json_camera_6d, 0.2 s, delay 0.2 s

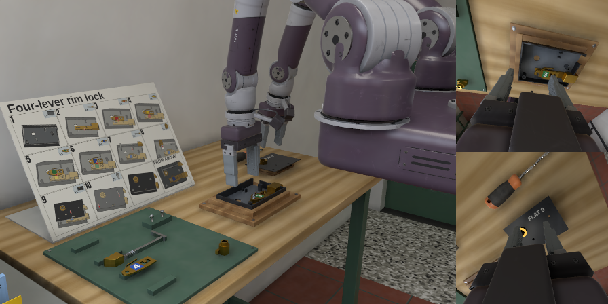R 128 -32 1328, -12 87 48, 89 -12 44, 46. L 34 54 1023, 4 96 28, 61 -25 75, 74. Base. Camera 424, 1 -96 -29
{"right": {"position": [0.128, -0.032, 1.328], "rotation": [-0.443, -0.477, 0.759, 0.889, -0.123, 0.441], "gripper": 0.046}, "left": {"position": [0.034, 0.054, 1.023], "rotation": [-0.791, -0.142, 0.595, 0.610, -0.247, 0.753], "gripper": 0.074}, "base": [0.000, 0.000, 0.000]}

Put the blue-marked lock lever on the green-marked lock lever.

{"right": {"position": [0.128, -0.032, 1.328], "rotation": [-0.443, -0.477, 0.759, 0.889, -0.125, 0.441], "gripper": 0.046}, "left": {"position": [-0.035, 0.072, 0.967], "rotation": [-0.791, -0.183, 0.584, 0.612, -0.249, 0.751], "gripper": 0.074}, "base": [0.000, 0.000, 0.000]}
